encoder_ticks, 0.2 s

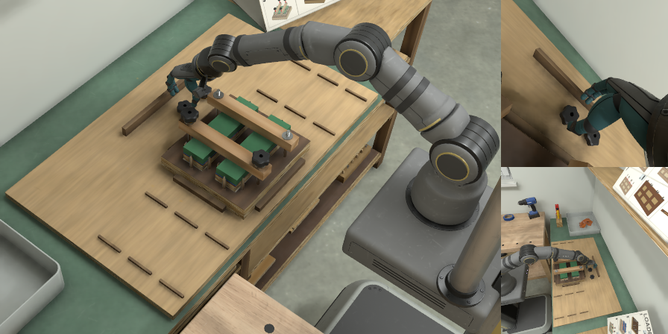R joints -2 58 9 64 -26 23 25, 681 72 72, -1 0 -100, 100 -1 -1, 48, tips 13 10 104, 18 69 105, 4 70 105. Torso joints 544. Base. Camera -111 1003 1326, 34 -53 -78, -80 -60 6
2031,2708,2147,2781,1755,2309,2330,48,13,10,104,18,69,105,4,70,105,544,0,0,2048

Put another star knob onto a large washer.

2027,2729,2137,2785,1750,2275,2335,47,12,9,104,18,69,105,4,70,105,544,0,0,2048
